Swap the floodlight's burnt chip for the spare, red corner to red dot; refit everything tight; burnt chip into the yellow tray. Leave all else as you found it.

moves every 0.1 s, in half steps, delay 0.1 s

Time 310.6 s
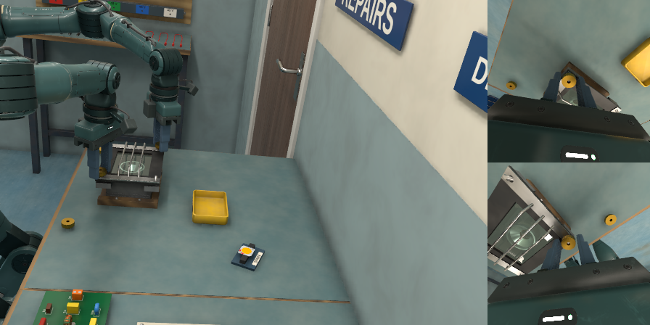C527 R438634483500600500454500411026e423562412 L465633527500600500543500409027e410572577

hold
R500500498500492500500 L500500500500490500500
R500500498500452500500 L500500500500450502500e500490496
R500500498500406500490 L500500500500406502490
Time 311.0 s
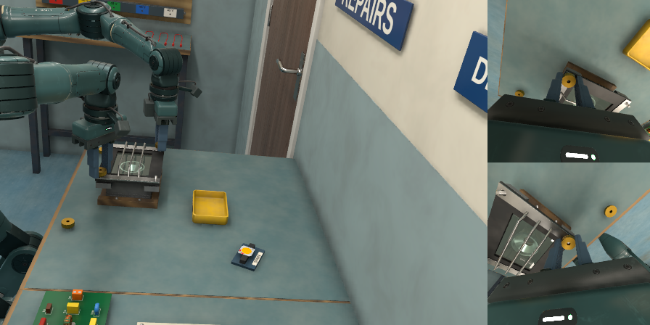C527 R438634484500600500447501415024e422562412 L465633527500600500535500406025e410573577

R500500500500386500500 L500500500500386502500e500486496
R500500500500382502500 L500500500502384502500
R500500500500382502500e502506500 L500500500502384504500
R500500500502382500500 L500500500500382504500
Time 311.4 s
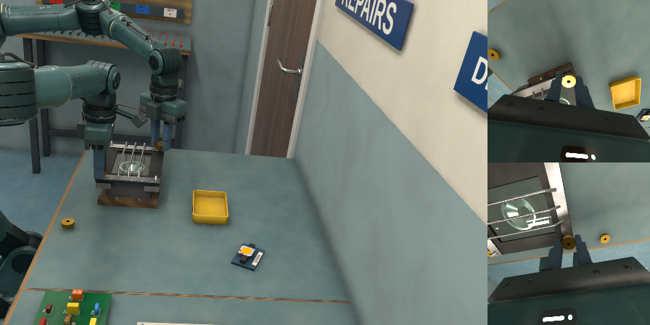C527 R438634483500600500523500403024e423565411 L465633527501600500591499459025e410570577

R500500500502382500500 L500500500500382502500e500492496
R500500500502382502500 L498500500500382504500
R500500502502382502500e500504500 L498500500500382504500e497484494
R498500502502384502500 L498502500500384504500
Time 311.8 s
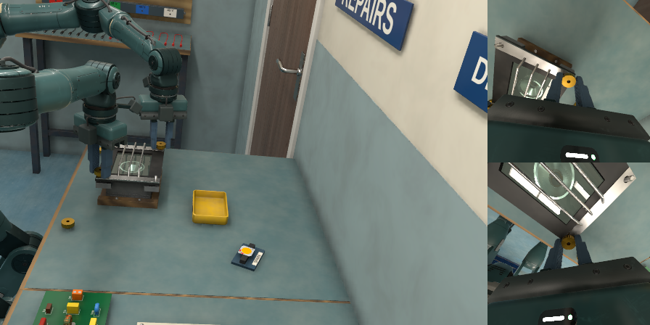C527 R438633483501600500590499457024e423567411 L465633527501600500589499546025e410568576

R498500502502384502500 L498502500500384504500
R498500502500382502500 L498502500498382502500e499486494
R498500502500382502500 L498502500498382502500
R498500502500384504500e502506500 L498502500500384502500
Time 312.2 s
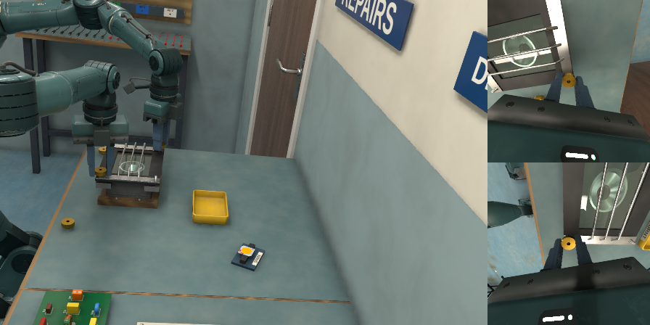C527 R438633483501600500585499553024e423569410 L465633527501600501509499600025e409564574

R498500500500384504500 L498502500500384502500
R496500500500382504500 L498502500500384502500e497484490
R496500500500382502500 L498502500500382504500
R496500500500382502500e500502500 L498502500500382504500e497486488
